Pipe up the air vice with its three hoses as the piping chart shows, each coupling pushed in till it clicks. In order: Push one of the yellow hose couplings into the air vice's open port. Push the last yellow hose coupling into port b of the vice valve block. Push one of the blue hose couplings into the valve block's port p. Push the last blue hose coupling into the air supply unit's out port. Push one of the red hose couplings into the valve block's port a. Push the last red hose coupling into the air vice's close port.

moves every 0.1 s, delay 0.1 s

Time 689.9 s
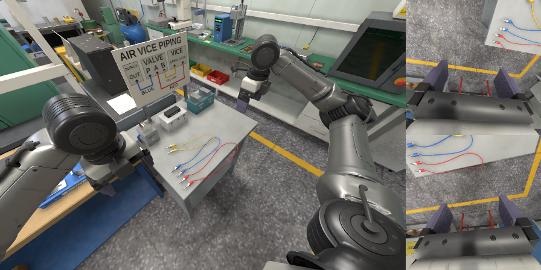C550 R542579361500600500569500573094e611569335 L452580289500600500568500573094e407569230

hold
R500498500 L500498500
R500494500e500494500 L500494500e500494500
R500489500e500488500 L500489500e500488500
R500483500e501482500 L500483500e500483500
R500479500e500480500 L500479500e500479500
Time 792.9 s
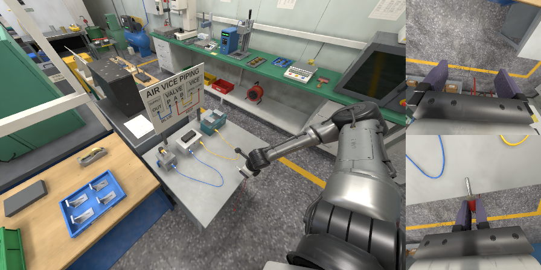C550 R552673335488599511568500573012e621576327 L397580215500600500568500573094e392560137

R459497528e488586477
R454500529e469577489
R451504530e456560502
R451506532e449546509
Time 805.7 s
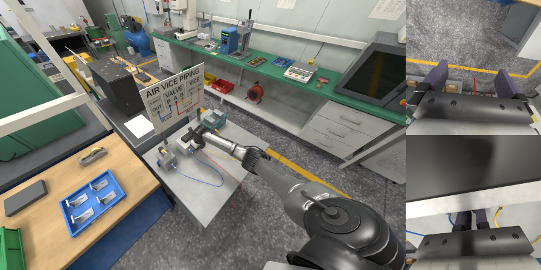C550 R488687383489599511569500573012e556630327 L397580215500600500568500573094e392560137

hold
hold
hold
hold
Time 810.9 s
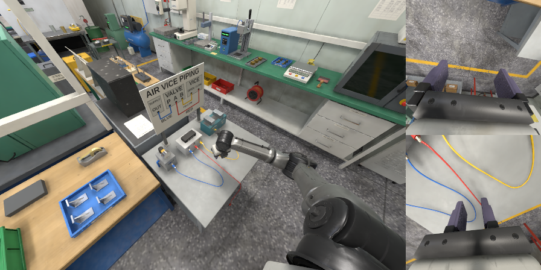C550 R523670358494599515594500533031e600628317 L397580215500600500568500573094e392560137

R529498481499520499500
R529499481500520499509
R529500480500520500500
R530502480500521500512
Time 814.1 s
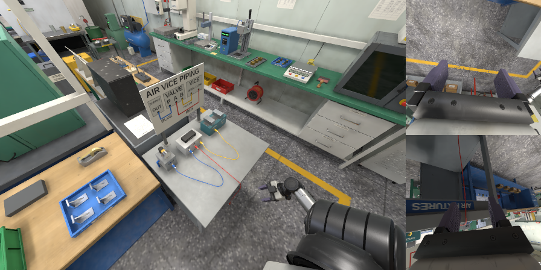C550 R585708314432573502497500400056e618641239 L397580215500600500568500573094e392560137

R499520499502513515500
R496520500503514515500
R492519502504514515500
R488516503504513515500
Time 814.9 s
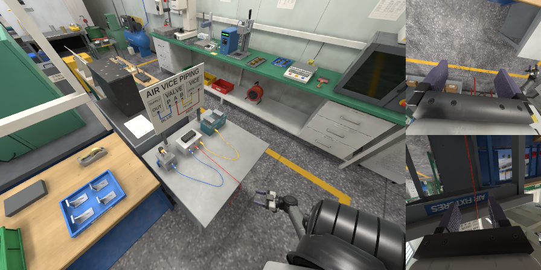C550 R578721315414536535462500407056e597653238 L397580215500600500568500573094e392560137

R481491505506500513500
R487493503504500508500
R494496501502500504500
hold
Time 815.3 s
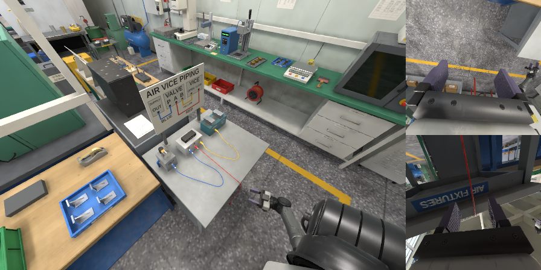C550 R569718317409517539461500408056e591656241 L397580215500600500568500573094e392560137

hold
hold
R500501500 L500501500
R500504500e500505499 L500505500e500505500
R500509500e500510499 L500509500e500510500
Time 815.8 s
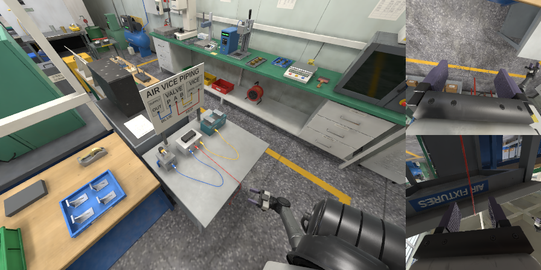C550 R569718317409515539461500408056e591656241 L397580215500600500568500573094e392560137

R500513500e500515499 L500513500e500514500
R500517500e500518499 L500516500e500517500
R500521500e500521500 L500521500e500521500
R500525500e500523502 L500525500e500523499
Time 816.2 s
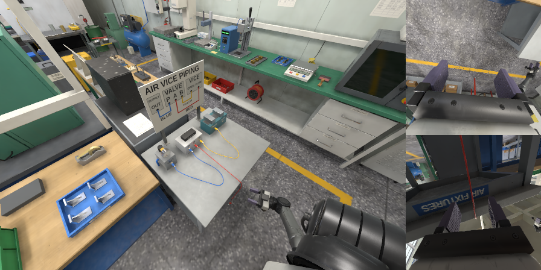C550 R569717317409515539461500408056e591656241 L397580215500600500568500573094e392560137

R500528500e499523505 L500528500e500525499
R500525500e499523503 L500526500e500524499
R500523500e500522501 L500524500e500523500
R500522500e500522500 L500522500e500522500
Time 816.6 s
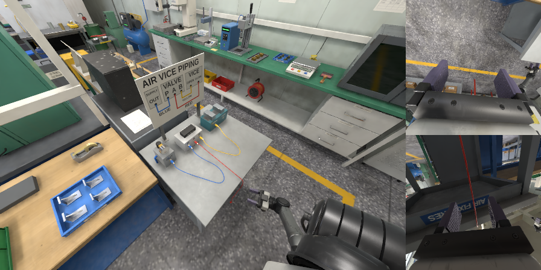C550 R569719317409515539461500408056e591657242 L397582215500600500568500573094e392560137

R500523500e500522501 L500522500e500522500
R500521500e500521499 L500520500e500521500
R500521500e500521500 L500521500e500521500
R500521500e500521499 L500521500e500521500
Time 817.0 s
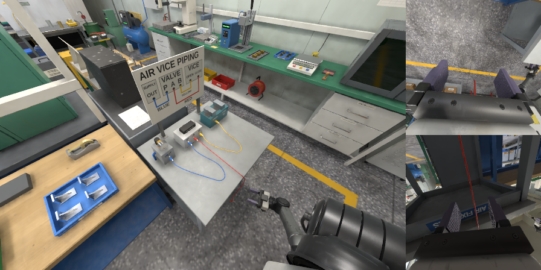C550 R569719317409515539461500408056e591657243 L397582215500600500568500573094e392560137

R500522500e500522500 L500522500e500522500
R500521500e500522499 L500521500e500522500
R500521500e500522499 L500521500e500521500
R500522500e500522500 L500522500e500522500
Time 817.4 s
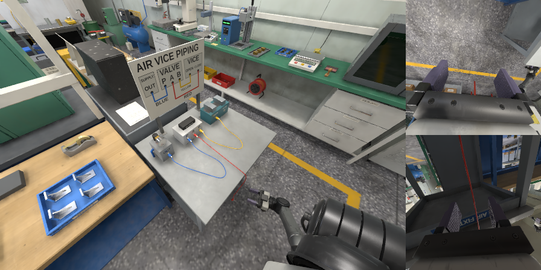C550 R569719317409515539461500408056e591657242 L397582215500600500568500573094e392560137

R500522500e500522500 L500522500e500522500
R500522500e500522501 L501523500e500522500
R500521500e500521500 L500521500e500521500
R500521500e500521499 L500520500e500521500
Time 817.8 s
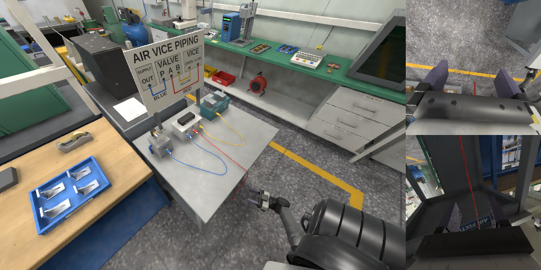C550 R569719317409515539461500408056e591657242 L397582215500600500568500573094e392560137

R500521500e500522499 L500521500e500521500
R500522500e500522500 L500523500e500522500
R500522500e500522500 L500522500e500522500
R500522500e500522500 L500521500e500522500
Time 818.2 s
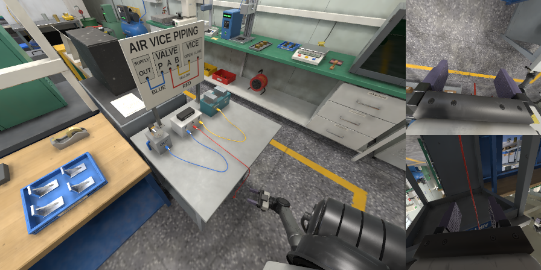C550 R569719317409515539461500408056e591657242 L397582215500600500568500573094e392560137

R500522500e500522500 L500522500e500522500
R500521500e500521499 L500521500e500522500
R500521500e500521499 L500521500e500522500
R500521500e500521499 L500521500e500521500
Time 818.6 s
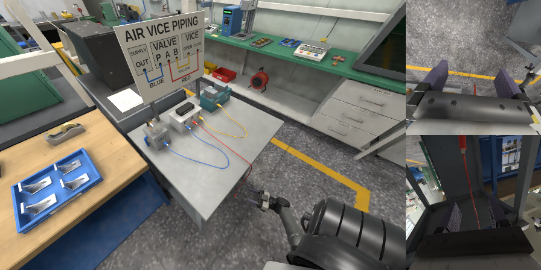C550 R569719317409515539461500408056e591657242 L397582215500600500568500573094e392560137

R500522500e500522500 L500522500e500521500
R500521500e500522499 L500521500e500522500
R500519500e501522498 L500519500e500522501
R500516500e501521495 L500516500e500520502
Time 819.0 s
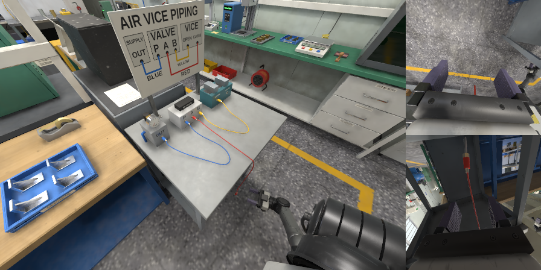C550 R569719317409515539461500408056e591657242 L397581215500600500568500573094e392560137

R500511500e501515496 L500511500e500514501
R500507500e500508499 L500507500e500507500
hold
hold
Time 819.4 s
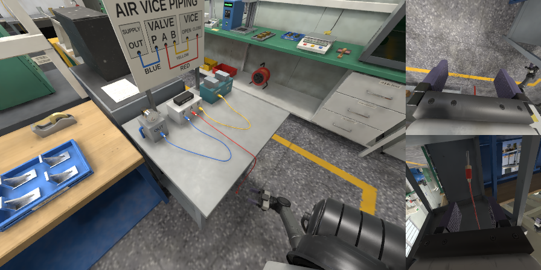C550 R569717317409515539461500408056e591656241 L397580215500600500568500573094e392559137

hold
hold
R499504500497500501495
R498508502495500503486
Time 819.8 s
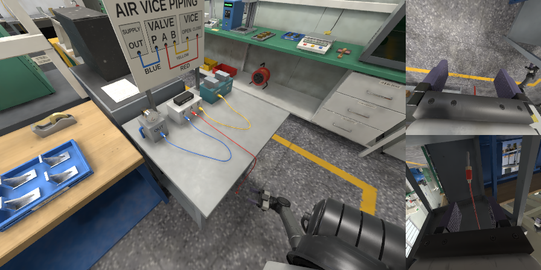C550 R569717317409515539461500408056e591656241 L397580215500600500568500573094e392560137

R495512504494501507500
R493514505494501510480
R489516506497500513500
R487515508502500515500
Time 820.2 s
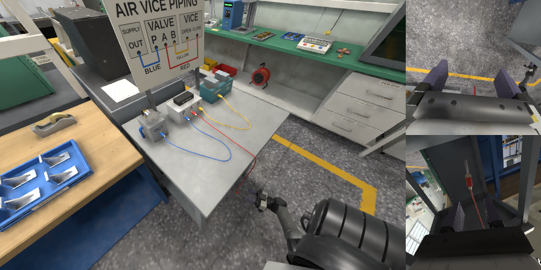C550 R567722319408508539461488409038e589658248 L397580215500600500568500573094e392560137

R483511510504501512500
R480507511505501507500
R479504509503500503500
R481501507
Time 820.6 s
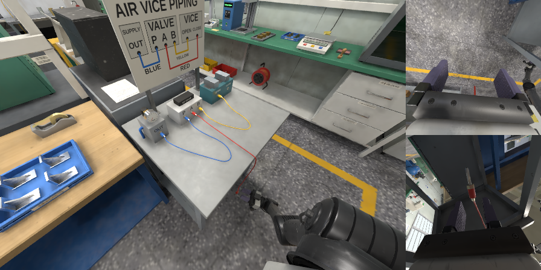C550 R560726323409492540462487409036e583659267 L397580215500600500568500573094e392560137

R486500505
R492500503
R496500502500500500500
hold
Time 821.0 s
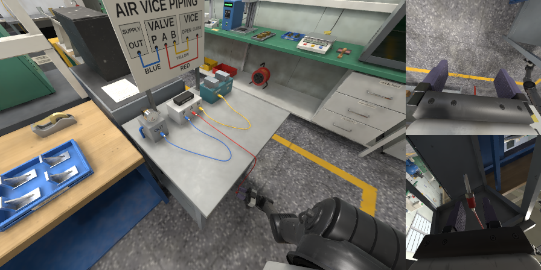C550 R554726325408492539462487408036e580660269 L397580215500600500568500573094e392560137

hold
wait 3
R500500500500500500464
hold
hold
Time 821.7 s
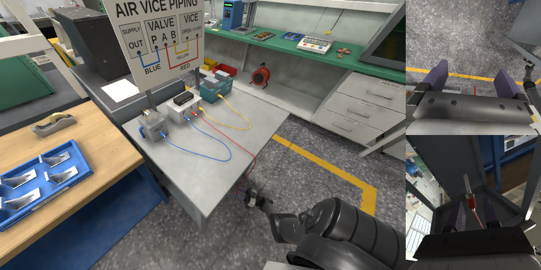C550 R554726325408492539462487408036e580660269 L397580215500600500568500573094e392560137

hold
hold
hold
hold
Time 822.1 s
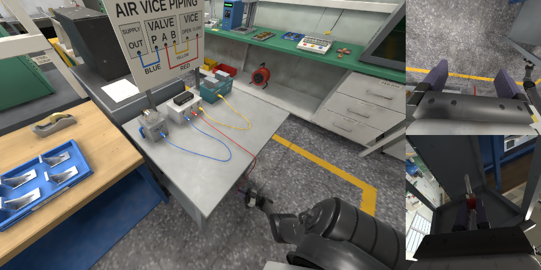C550 R554726325408492539462487408013e580660268 L397580215500600500568500573094e392560137

hold
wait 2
R503495499500499499500
R505490497501498497500
R507489495502497492500
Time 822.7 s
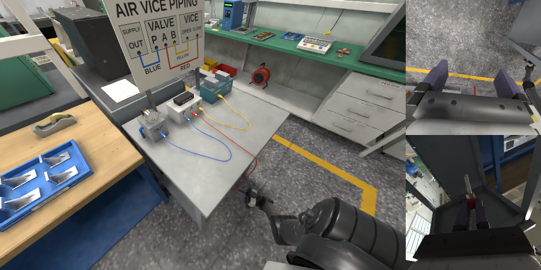C550 R555725325408493538463488408012e580660267 L397580215500600500568500573094e392560137

R507490495502495488500
R508490496503493485500
R509490496503492483500
R511490496503492482500
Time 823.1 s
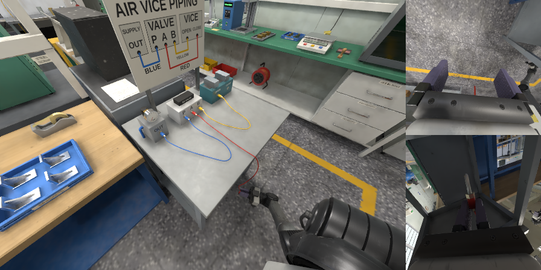C550 R558721323405509531469497405012e585659254 L397580215500600500568500573094e392560137

R512491496503492483500
R512491496503492483500
R512491497503492482500
R513491497503492482500
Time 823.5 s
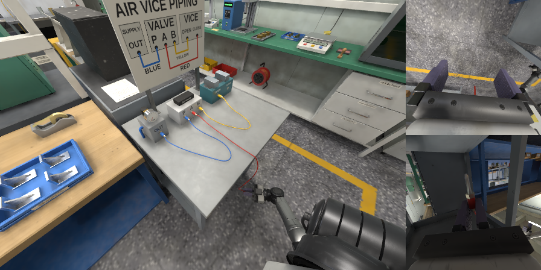C550 R562717321407532521481508402012e593656246 L397580215500600500568500573094e392560137

R514492497504492483500
R514492497503492483500
R513491497503492483500
R514491497503492483500
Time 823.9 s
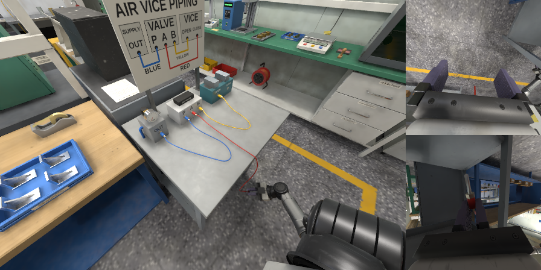C550 R568714320416554513495516401012e602651242 L397580215500600500568500573094e392560137

R514492497503492483500
R515492498503492482500
R514491498503492482500
R514490498503492482500
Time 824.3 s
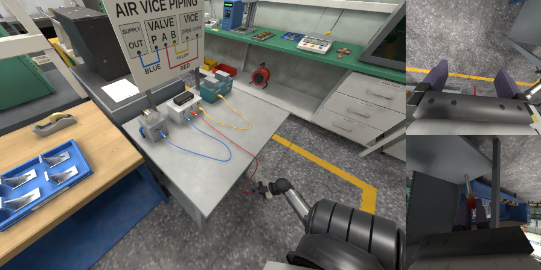C550 R574710319431572507511519402012e611646240 L397580215500600500568500573094e392560137

R515490498503492482500
R515491498503492483500
R515491498503492483500
R514490499503492482500
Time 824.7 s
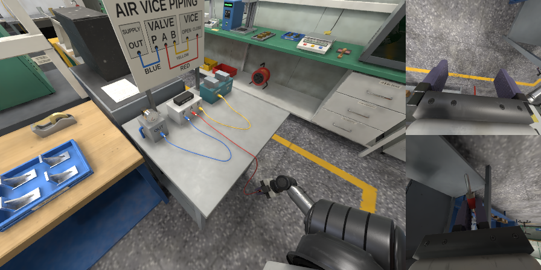C550 R580706318451587504527519406012e619641240 L397580215500600500568500573094e392560137

R514489499503492482500
R514488499503492482500
R514488499503492482500
R513487499503492482500
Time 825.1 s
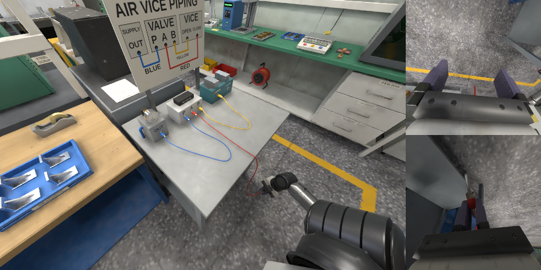C550 R586702318475597504542514410012e625636242 L397580215500600500568500573094e392560137

R512487499503492483500
R511486500503492483500
R509486500503492483500
R506487500502493485500
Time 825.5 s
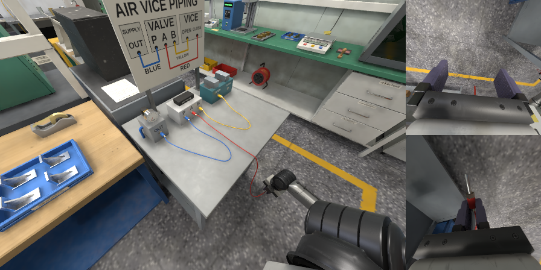C550 R591696317499600507554506416012e629632244 L397580215500600500568500573094e392560137

R504489501502495488500
R502494500501498493500
R501498500
hold
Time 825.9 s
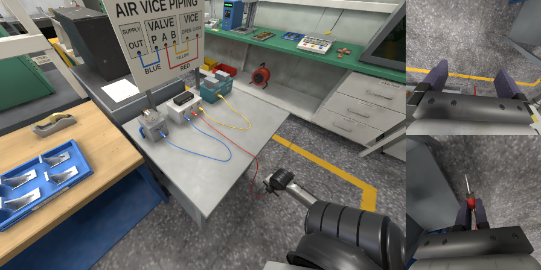C550 R592692317513599509560500420012e631630246 L397580215500600500568500573094e392560137

hold
R500499501 L500499500
R500497500 L500497500
R500493500e501492501 L500493500e500493500
R500489500e501487501 L500489500e500488500
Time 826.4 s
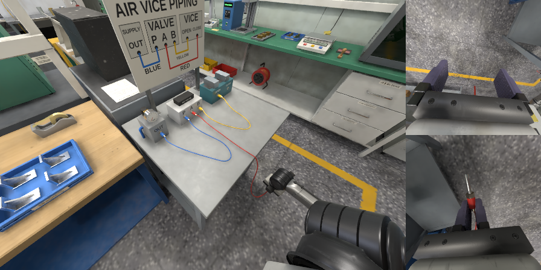C550 R592692317513599509559500420012e631630247 L397579215500600500568500573094e392560137

R500486500e500483501 L500485500e500484500
R500483500e499482500 L500483500e500483500
R500479500e500479500 L500479500e500479500
R500476500e500478500 L500476500e500477500
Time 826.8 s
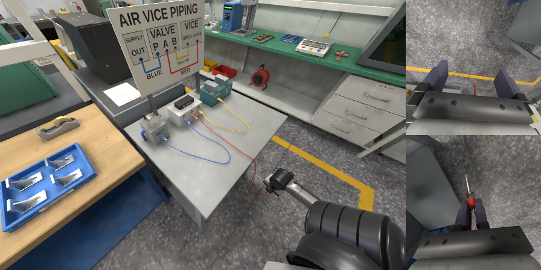C550 R592692318513599509559500420012e631631247 L397580215500600500568500573094e392561137

R500473500e501477500 L500473500e500476501
R500474500e501477500 L500474500e500477501
R500476500e501478500 L500476500e500478501
R500479500e500479500 L500480500e500480500
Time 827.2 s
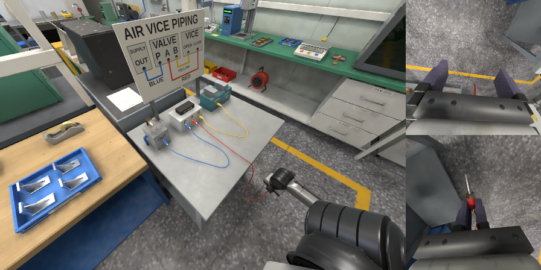C550 R592690317513599509559500420012e631630247 L397578215500600500568500573094e392560138

R500478500e500478500 L500479500e500479500
R500478500e500478500 L500478500e500478500
R500479500e500478500 L500478500e500478500
R500479500e500479500 L500479500e500478500
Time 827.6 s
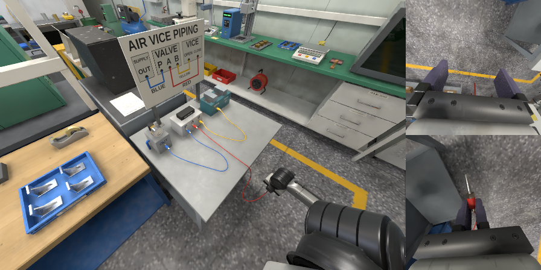C550 R592690317513599509559500420012e632630247 L397578215500600500568500573094e392560138

R500479500e500479500 L500479500e500479500
R500479500e500479500 L500479500e500479500
R500480500e500479500 L500480500e500479500
R500478500e500479500 L500479500e500478500
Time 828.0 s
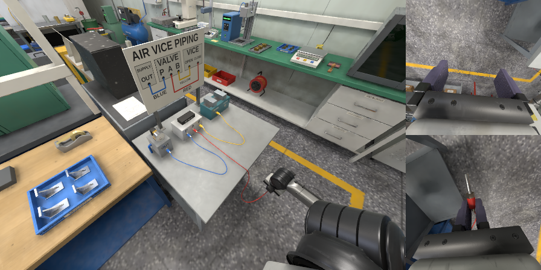C550 R592690317513599509559500420012e632630247 L397578215500600500568500573094e392560138

R500478500e500479500 L500478500e500479500
R500479500e500479500 L500478500e500479501
R500480500e500479500 L500479500e500479500
R500479500e500479500 L500480500e500479500
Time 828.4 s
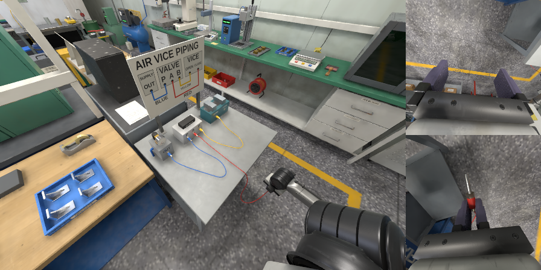C550 R592690317513599509559500420012e632630247 L397578215500600500568500573094e392560138

R500479500e500479500 L500480500e500479500
R500479500e500479500 L500480500e500479500
R500480500e500479500 L500479500e500479500
R500480500e499479500 L500479500e500479500
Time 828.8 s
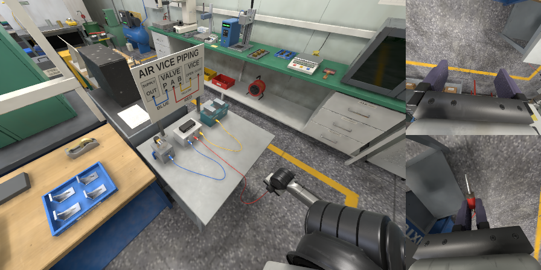C550 R592690317513599509559500420012e632630247 L397578215500600500568500573094e392560138

R500478500e500478500 L500478500e500478500
R500478500e500478500 L500479500e500479500
R500478500e500478500 L500478500e500479500
R500478500e500478500 L500478500e500478500
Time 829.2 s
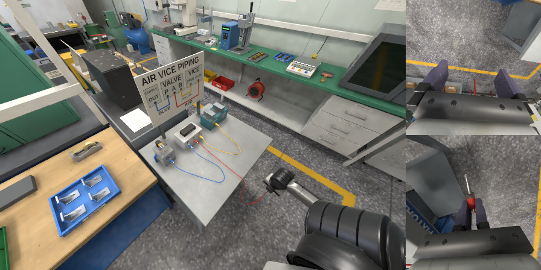C550 R592690317513599509559500420012e632630247 L397578215500600500568500573094e392560138

R500478500e500478500 L500478500e500477500
R500478500e500478500 L500479500e500478500
R500478500e500478500 L500478500e500478500
R500479500e500478500 L500478500e500478500
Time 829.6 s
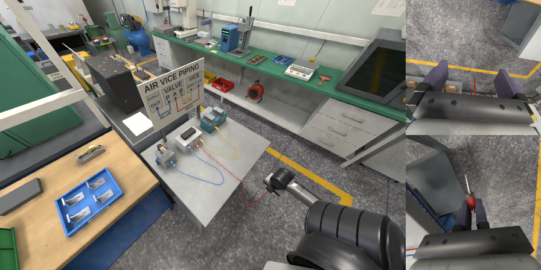C550 R592690317513599509559500420012e631630247 L397578215500600500568500573094e392560138

R500478500e500478500 L500477500e500478500
R500478500e500478500 L500478500e500478500
R500477500e500478500 L500478500e500478500
R500478500e500478500 L500479500e500478500
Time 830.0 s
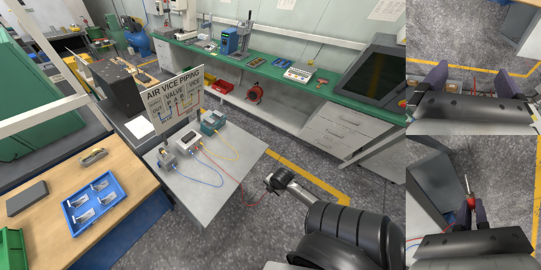C550 R592691317513599509559500420012e631630247 L397578215500600500568500573094e392560138

R500479500e500478500 L500479500e500478500
R500481500e499479500 L500481500e500479500
R500484500e498480500 L500484500e500480499
R500488500e499485500 L500488500e500485499
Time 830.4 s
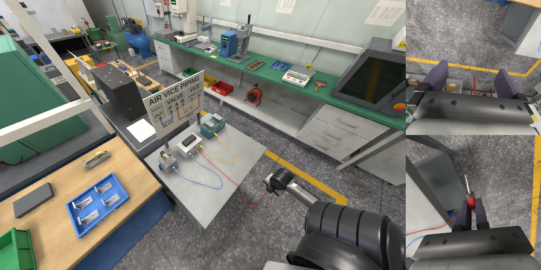C550 R592691317513599509559500420012e631630247 L397579215500600500568500573094e392560138

R500492500e500491500 L500492500e500491500
Re500497500 L500496500e500496500
R500497500
hold
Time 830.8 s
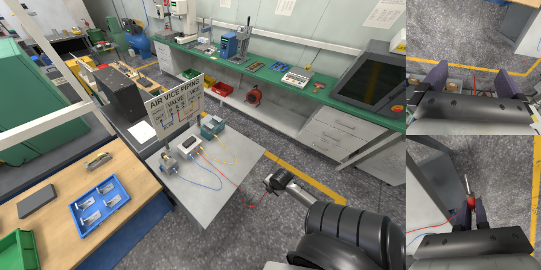C550 R592692317513599509559500420012e631630247 L397580215500600500568500573094e392560137

R500499500
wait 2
B504500500
B513500500
B526500500
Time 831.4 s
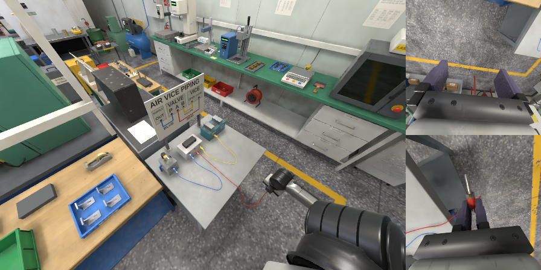C550 R592692317513599509559500420012e631630246 L397580215500600500568500573094e392559137

B539500500
B551500500
B559500500
B565500500
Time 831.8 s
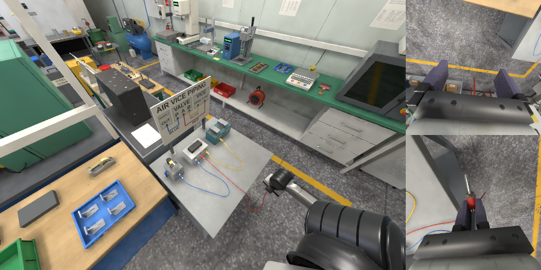C550 R592692317513599509559500420012e633630245 L397580215500600500568500573094e394559135

B567500500
B567500500
B563500500
B558500500
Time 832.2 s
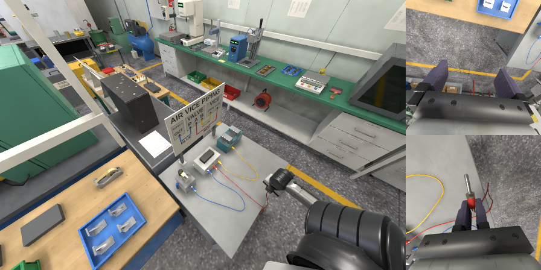C550 R592692317513599509559500420012e634630244 L397580215500600500568500573094e395560135

B549500500
B538500500
B525500500
B512500500
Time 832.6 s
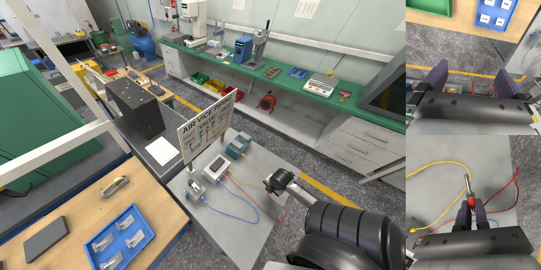C550 R592692318513599509559500420012e632630246 L397580215500600500568500573094e393560136

hold
hold
hold
hold
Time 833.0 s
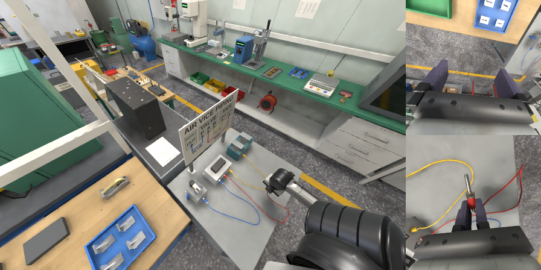C550 R592692317513599509559500420012e631630247 L397580215500600500568500573094e392559137

hold
hold
R503499504500496500500
R506498508500492500500
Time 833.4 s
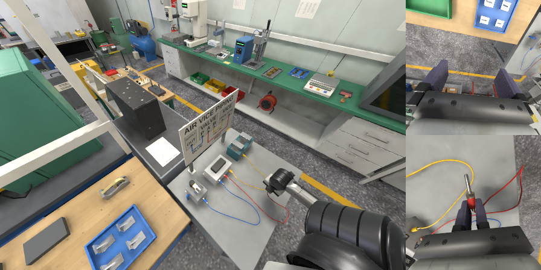C550 R592692317513599509560500420012e631630247 L397580215500600500568500573094e392559137

R511497513500488500500
R513496516500485500500
R513496518500482500500
R513497520500481500500
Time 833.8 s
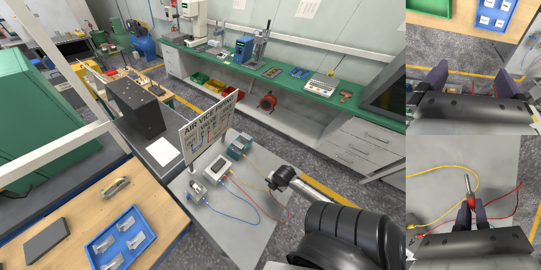C550 R597691323511599511574500432012e635625251 L397580215500600500568500573094e392559137

R513498521500481500500
R512498522500481500500
R511498522501480500500e505491515
R510498522501480500500e502496512
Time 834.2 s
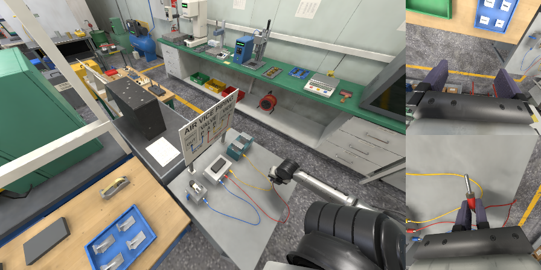C550 R602690332507599514589500455012e640618259 L397580215500600500568500573094e392559137

R509499522500481500500e502494516
R508499524500481500500e500496517
R507500525500480500500e497501515
R506502523500480500500e498499517
